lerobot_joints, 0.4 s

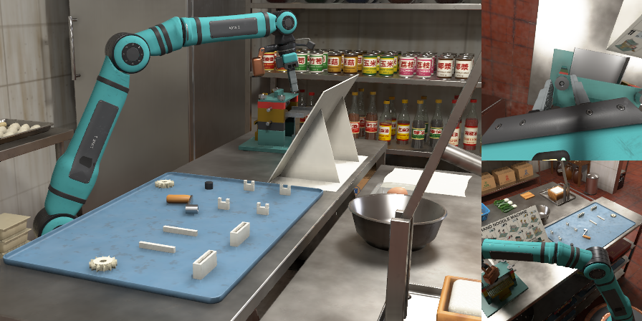R joints -52 20 67 -4 83 -158, 586 645 194, 18 10 -98, 50 -87 0, 34. Base. Camera 1422 -1436 495, -43 87 -25, 89 45 0
{"j1.pos": -52.0, "j2.pos": 19.6, "j3.pos": 66.5, "j4.pos": -4.5, "j5.pos": 82.7, "j6.pos": -157.8, "grip.pos": 31, "forward.pos": 0.0, "left.pos": 0.0, "turn_left.pos": 0.0}

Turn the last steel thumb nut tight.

{"j1.pos": -50.8, "j2.pos": 24.8, "j3.pos": 58.4, "j4.pos": 0.0, "j5.pos": 96.4, "j6.pos": -159.1, "grip.pos": 31, "forward.pos": 0.0, "left.pos": -0.2, "turn_left.pos": 0.0}
